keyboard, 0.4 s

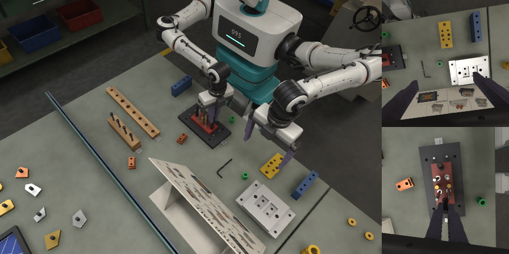R 100 877 663, 0 100 -1, 89 1 46, 11. L 239 722 419, 0 100 0, 67 0 -74, 128. Base. Camera 983, 1 82 58, 100 -1 0

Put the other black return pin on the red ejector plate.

R> a2 f5 w1 x11
